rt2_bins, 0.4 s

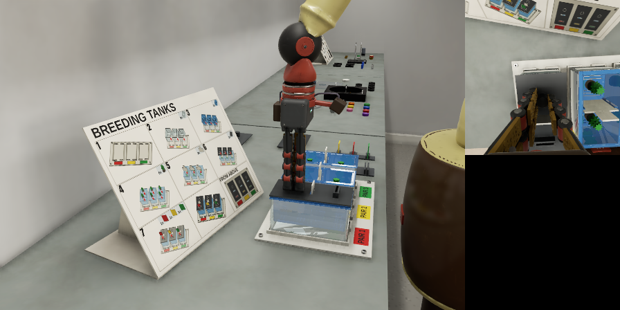R 438 175 117, -1 0 -100, -3 -100 0, 17. Base. Camera 315 1013 479, 28 -90 -34, -95 -30 -1

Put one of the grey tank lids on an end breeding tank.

0 127 128 126 126 128 128 238 128 128 128
